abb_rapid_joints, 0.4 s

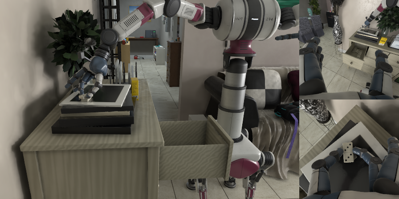R joints 109 42 -35 50 55 -27 45, 523 -822 346, 43 -38 -82, -66 -75 0, 21, tips 0 -23 145, 23 90 138, 0 16 147, -23 94 136. L joints 129 64 33 143 105 -18 -111, 405 68 541, 41 -90 -15, -91 -41 -2, 126, tips 0 76 145, 23 -74 147, 0 -74 147, -23 -74 147. Torso joints 328. Camera 1377 -646 601, -94 8 -32, 8 100 1
T_ROB_R: MoveAbsJ [108.6,42.2,-35.2,50.3,55.3,-27.2,44.7], vmax, fine, tool0;
T_ROB_R: g_MoveTo 21.0;
T_ROB_R: Set_thumb [0.0,-22.9,145.1];
T_ROB_R: Set_index [23.0,90.2,138.3];
T_ROB_R: Set_middle [0.0,15.8,146.6];
T_ROB_R: Set_ring [-23.0,94.2,136.3];
T_ROB_L: MoveAbsJ [128.8,63.5,33.2,142.9,105.4,-18.1,-111.1], vmax, fine, tool0;
T_ROB_L: g_MoveTo 126.1;
T_ROB_L: Set_thumb [0.0,75.8,144.9];
T_ROB_L: Set_index [23.0,-74.1,146.5];
T_ROB_L: Set_middle [0.0,-74.1,146.5];
T_ROB_L: Set_ring [-23.0,-74.1,146.5];
Set_torso [328.4];

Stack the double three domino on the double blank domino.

T_ROB_R: MoveAbsJ [108.5,42.2,-35.2,50.3,55.3,-27.2,44.7], vmax, fine, tool0;
T_ROB_R: g_MoveTo 28.1;
T_ROB_R: Set_thumb [0.0,-26.9,145.1];
T_ROB_R: Set_index [23.0,89.1,139.4];
T_ROB_R: Set_middle [0.0,20.0,146.9];
T_ROB_R: Set_ring [-23.0,94.6,136.8];
